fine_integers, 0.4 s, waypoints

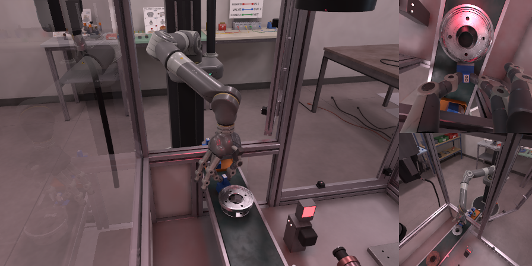R 782 -1 75, 14 -3 -99, 19 -98 5, 9, tips 0 -16 175, 30 94 177, 0 16 177, -30 95 177. Base. Camera 1516 -245 695, -85 18 -50, 21 98 -1
78190,-66,7517,30817,2969,2084,876,0,-1614,17461,3034,9418,17670,0,1591,17709,-3034,9452,17666,0,0,0

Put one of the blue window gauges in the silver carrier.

79594,291,7574,30765,2827,2582,0,0,1016,16105,3034,9409,17677,0,-2540,15192,-3034,9442,17673,-19,0,-2
